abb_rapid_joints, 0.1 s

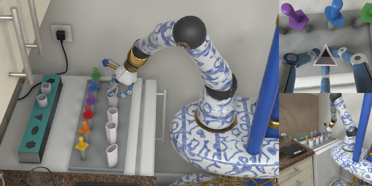R joints 129 -29 101 138 83 35 34, 455 -97 938, 45 -4 -89, -52 -82 -23, 26, tips 0 -20 147, 18 10 148, -19 11 147. Torso joints 523. Base. Camera 278 1157 2091, 4 -74 -68, -100 -6 0
MoveAbsJ [128.6,-29.3,101.3,138.0,83.3,35.2,34.5], vmax, fine, tool0;
g_MoveTo 25.6;
Set_thumb [0.0,-20.3,147.3];
Set_index [17.7,10.2,147.6];
Set_middle [-18.8,10.7,147.1];
Set_torso [523.4];
Set_base [0.0,0.0,0.0];

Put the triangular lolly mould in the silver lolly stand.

g_MoveTo 9.8;
Set_thumb [0.0,-15.3,144.3];
Set_index [11.7,6.2,143.6];
Set_middle [-12.8,7.7,144.1];
Set_base [0.0,-0.1,0.0];
